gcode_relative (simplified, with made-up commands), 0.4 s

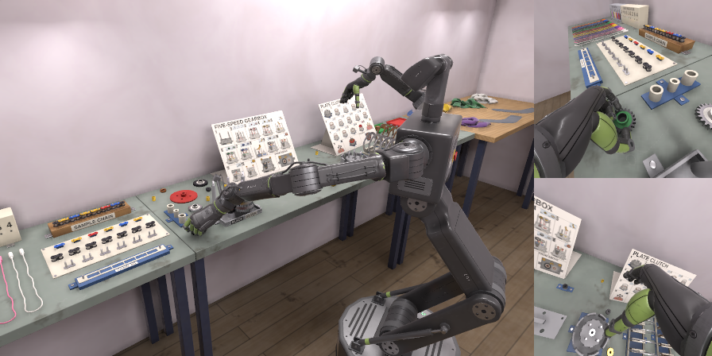R 457 -431 323, 9 15 -98, 86 -51 0, 96, tips 15 -12 123, 21 106 124, 4 106 125, -13 107 122, -28 104 102. L 692 466 11, 43 -22 -88, -46 -89 0, 24, tips 17 -20 106, 17 -74 108, 6 -44 74, -10 -40 66, -22 -39 59. Base. Camera -148 1351 769, 47 -78 -42, -86 -52 -1

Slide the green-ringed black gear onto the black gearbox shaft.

T2 G91 G1 X-0.1 Y1.3 Z0.0 A0.0 B0.0 C0.0 S17.2
T2 M100 (thumb) 0.1 -4.9 0.0
T2 M100 (index) 0.0 5.1 0.1
